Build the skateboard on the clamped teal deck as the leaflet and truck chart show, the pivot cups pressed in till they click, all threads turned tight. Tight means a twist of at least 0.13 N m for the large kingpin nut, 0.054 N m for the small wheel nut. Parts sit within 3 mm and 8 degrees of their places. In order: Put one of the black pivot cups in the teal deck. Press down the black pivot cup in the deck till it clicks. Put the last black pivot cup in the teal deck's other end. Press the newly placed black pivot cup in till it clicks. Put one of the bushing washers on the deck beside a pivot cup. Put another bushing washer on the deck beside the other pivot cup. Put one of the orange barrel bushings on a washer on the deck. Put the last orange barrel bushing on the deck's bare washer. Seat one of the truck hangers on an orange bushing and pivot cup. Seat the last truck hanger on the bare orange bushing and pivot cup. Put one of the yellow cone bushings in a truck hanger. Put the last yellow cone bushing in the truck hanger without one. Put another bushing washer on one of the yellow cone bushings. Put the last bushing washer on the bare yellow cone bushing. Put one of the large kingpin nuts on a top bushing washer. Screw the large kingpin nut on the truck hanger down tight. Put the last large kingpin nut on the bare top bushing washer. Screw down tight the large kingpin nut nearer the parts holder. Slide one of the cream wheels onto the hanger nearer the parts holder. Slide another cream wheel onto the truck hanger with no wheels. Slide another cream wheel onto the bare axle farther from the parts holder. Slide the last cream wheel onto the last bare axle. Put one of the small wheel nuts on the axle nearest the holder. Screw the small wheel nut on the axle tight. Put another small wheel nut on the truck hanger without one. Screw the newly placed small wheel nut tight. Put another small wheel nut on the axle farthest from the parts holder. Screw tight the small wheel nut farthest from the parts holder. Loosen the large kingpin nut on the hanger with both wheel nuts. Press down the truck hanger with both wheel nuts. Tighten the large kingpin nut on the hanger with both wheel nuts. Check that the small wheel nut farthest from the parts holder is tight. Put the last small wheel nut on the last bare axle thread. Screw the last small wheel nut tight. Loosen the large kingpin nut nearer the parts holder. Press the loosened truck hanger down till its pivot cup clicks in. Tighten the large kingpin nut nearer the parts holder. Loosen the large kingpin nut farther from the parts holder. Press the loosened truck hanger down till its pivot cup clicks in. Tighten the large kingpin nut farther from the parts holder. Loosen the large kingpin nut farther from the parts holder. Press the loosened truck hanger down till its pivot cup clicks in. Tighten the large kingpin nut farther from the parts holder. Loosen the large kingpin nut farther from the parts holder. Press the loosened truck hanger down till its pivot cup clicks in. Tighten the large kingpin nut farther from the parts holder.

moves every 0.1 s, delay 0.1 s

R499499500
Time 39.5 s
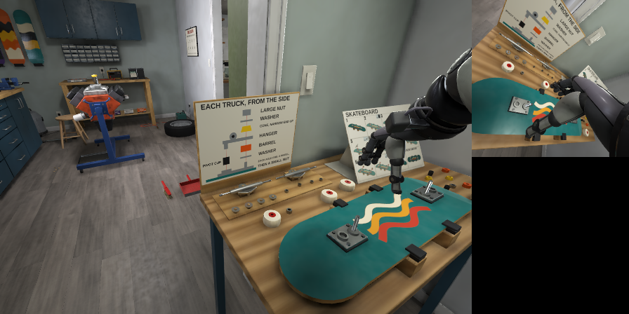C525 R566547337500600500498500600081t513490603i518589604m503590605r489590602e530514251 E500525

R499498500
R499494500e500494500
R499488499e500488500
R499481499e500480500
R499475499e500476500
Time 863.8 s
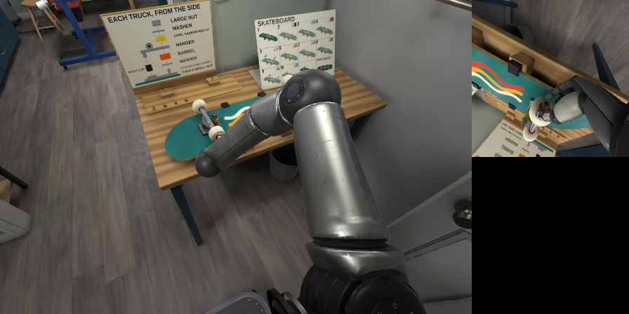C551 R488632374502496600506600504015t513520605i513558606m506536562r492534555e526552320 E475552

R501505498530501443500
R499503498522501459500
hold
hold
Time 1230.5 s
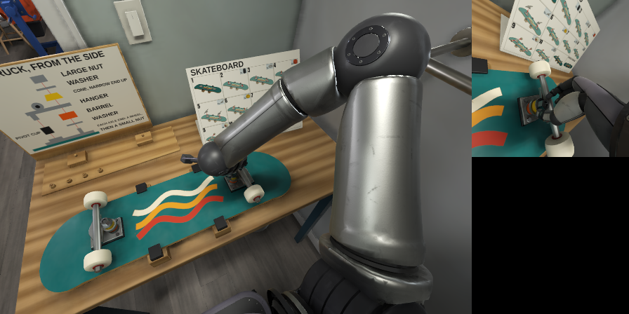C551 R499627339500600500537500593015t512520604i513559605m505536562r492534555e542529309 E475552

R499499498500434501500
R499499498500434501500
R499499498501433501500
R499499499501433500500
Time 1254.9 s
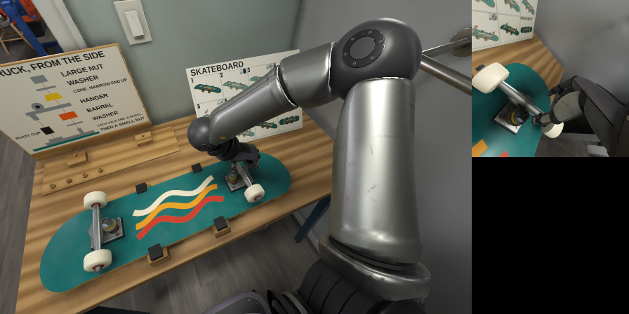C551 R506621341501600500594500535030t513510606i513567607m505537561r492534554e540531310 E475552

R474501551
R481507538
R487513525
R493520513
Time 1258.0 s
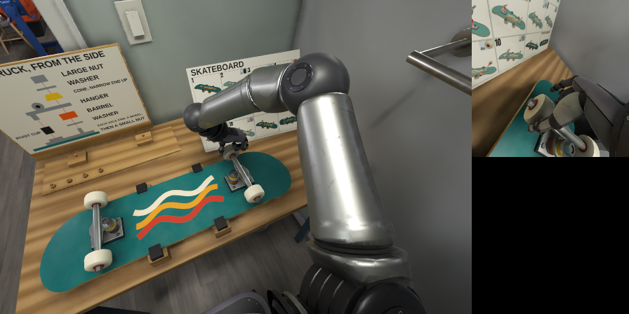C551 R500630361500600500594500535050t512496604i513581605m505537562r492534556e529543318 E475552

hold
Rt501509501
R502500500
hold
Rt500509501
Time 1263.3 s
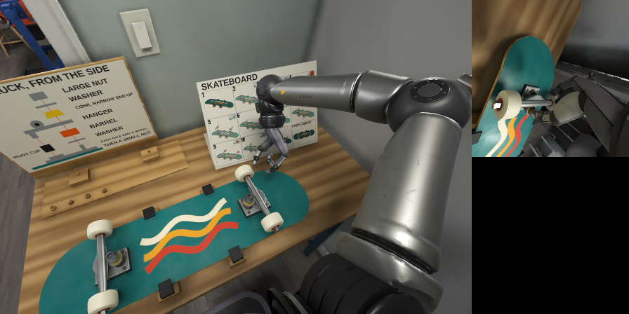C551 R521618334444569455582540459016t513518605i514556605m505537562r492534555e570550310 E475552

R533514464473523517500
R531514466474522516500
R525516472479518513500t500499500
R518519479484514510500
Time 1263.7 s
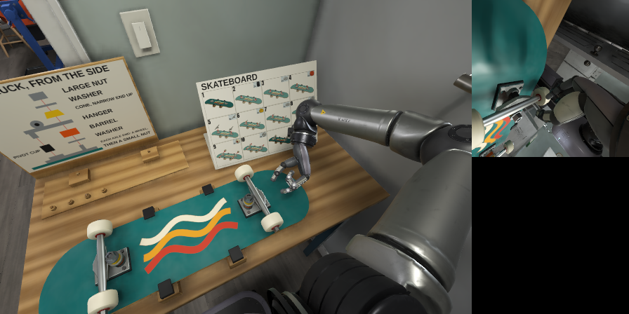C551 R531622323420542456559536427016t513520604i513559605m505537562r492534556e587563301 E475552

R510529487490508506500r500500499
R505538492495504503500
R502532496498502501500
hold
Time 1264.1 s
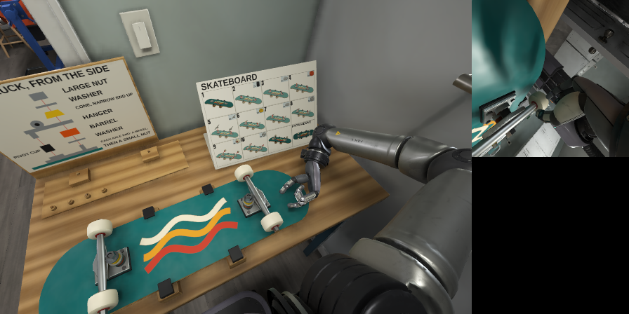C551 R536630318412528462546529416016t513519604i513559606m505537563r492534555e590569298 E475552

hold
hold
hold
hold
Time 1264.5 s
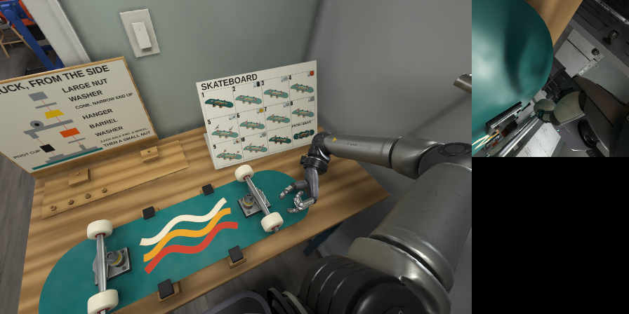C551 R536635318411527462545529415016t513519604i513559606m505537563r492534555e588569300 E475552

hold
hold
R499499500
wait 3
R499479500i500499500
R498460501500500498500t500501500
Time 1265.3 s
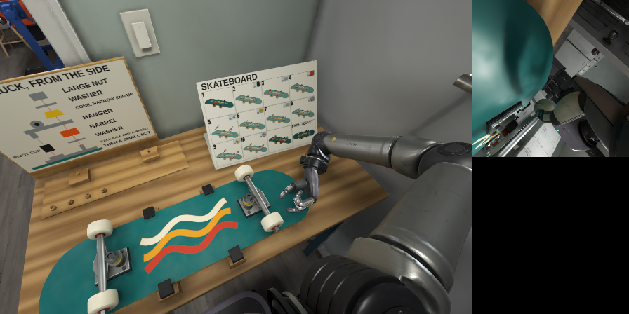C551 R536635318411527462545529415016t513519604i513559606m505537563r492534555e588569300 E475552

R494450504500502490500
R489452507500504481500
R484455512500506471500
R480457516500507464500
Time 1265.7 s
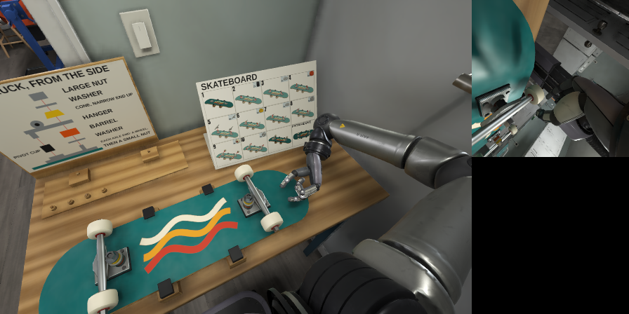C551 R534620320415539465546523414015t513520604i513558606m505537563r492534555e592570294 E475552

R477457518500508460500
R477459517500508461500
R483471512500506472500
R490484506
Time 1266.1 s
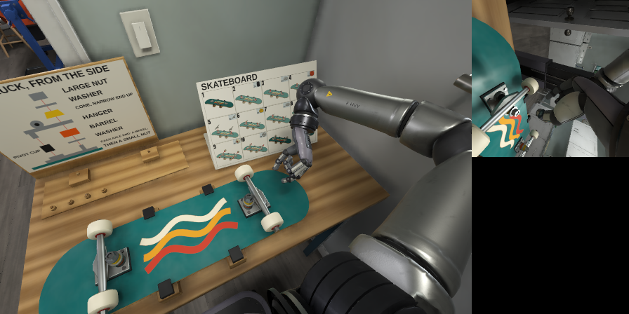C551 R528607326437572472544504410015t513520604i513558606m505537563r492534555e586558300 E475552

hold
hold
hold
hold
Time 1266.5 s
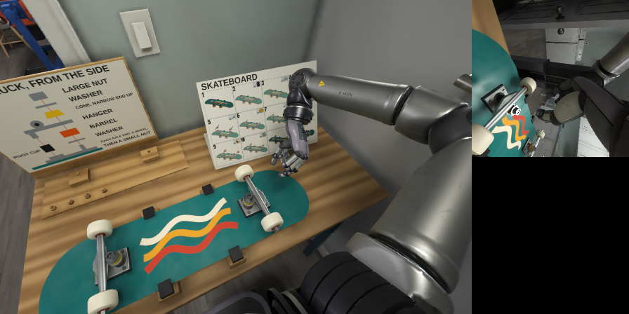C551 R527605327442577473543500410015t513520604i513558606m505537563r492534555e582553302 E475552

B495500500
B483499500
B467498501
B456497501
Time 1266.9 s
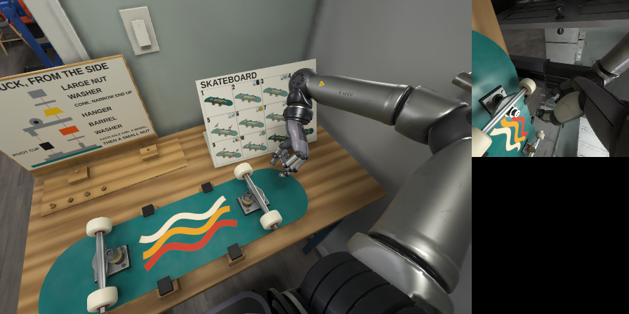C552 R527605326442577472543499410015t513520604i513558606m505537563r492534555e583552302 E475552

B453497501
B459497500
B473498500
hold
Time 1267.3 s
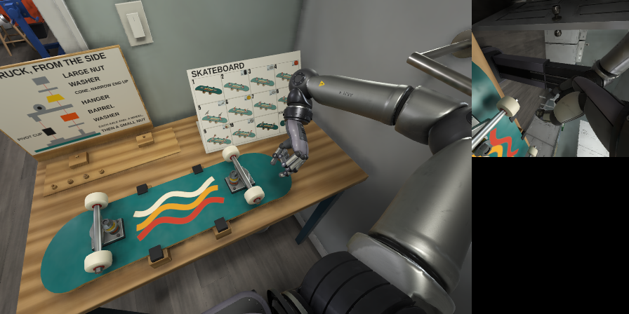C551 R527605327442577473543501410015t513520604i513558606m505537563r492534555e581553305 E475552

hold
hold
hold
hold
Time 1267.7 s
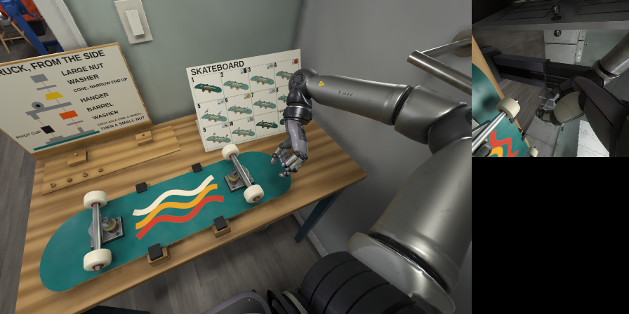C551 R527605326442577472543500410015t513520604i513558606m505537563r492534555e583553301 E475552

hold
hold
hold
hold
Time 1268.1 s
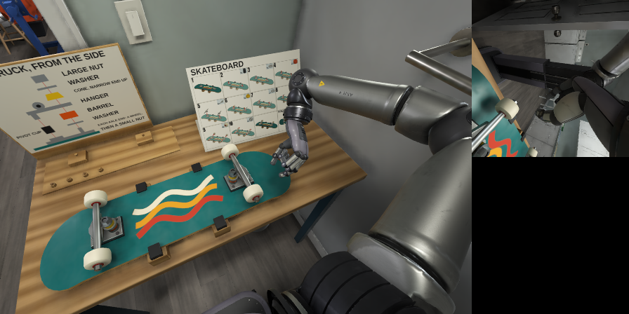C551 R527605327442577473543500410015t513520604i513558606m505537563r492534555e582553302 E475552

R499501501503500500500
R497505506507499500500
R495510513514497500500
R493516521521494500500e495493502
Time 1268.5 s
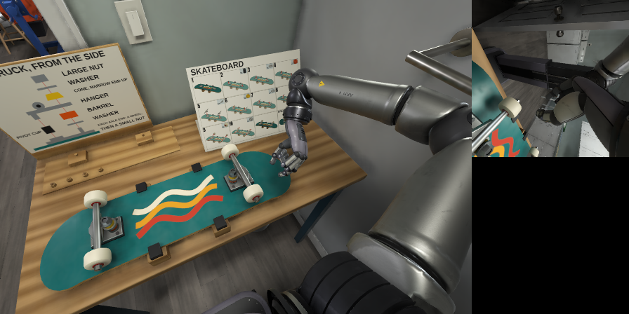C551 R526606328442578476543504410015t513520604i513558606m505537563r492534555e582553302 E475552

R492519529529491501500e493489502
R491519539536487501500e492486501
R490517549543482501500e491485501
R487510558549475501500e490483501
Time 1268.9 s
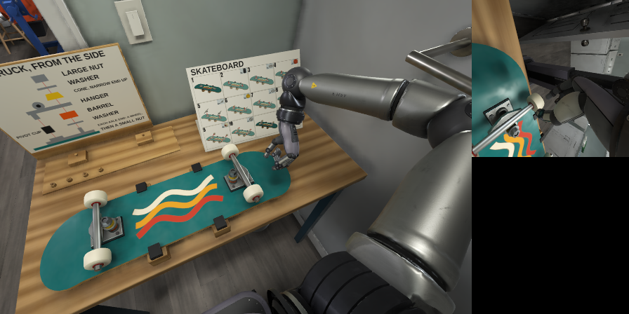C551 R524613339442582496552533421015t513520604i513558606m505537563r492534555e580550303 E475552

R483501565554467501500e489481500
R477489569558458500500e488480499
R468476567560449497500e486478498
R458464560561442494500e485477497
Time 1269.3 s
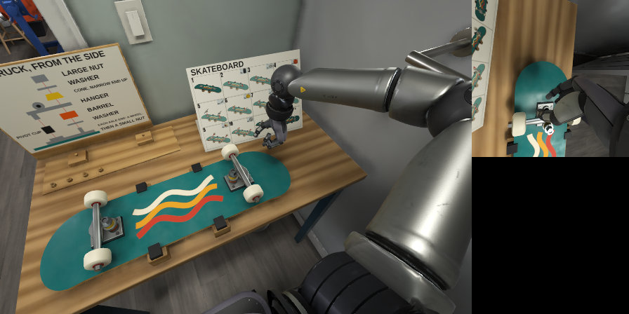C551 R518613361437575521572566478015t513520604i513558606m505537563r492534555e576544303 E475552

R446453546561435491500e485476496
R438450528560429487500e485476495
R438457508557424481500e484476494
R446473490552423474500e482476493
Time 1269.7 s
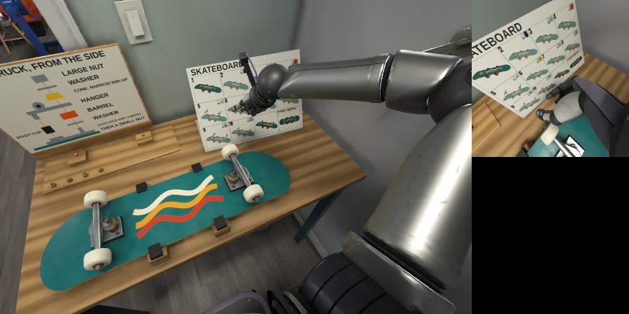C551 R501599376428567519557541571015t513520604i513558606m505537563r492534555e571536302 E475552

R456489473547422469500e481477492
R467503460542424467500e481478491
R479513451536426467500e482479491
R493521445529429468500e483481491
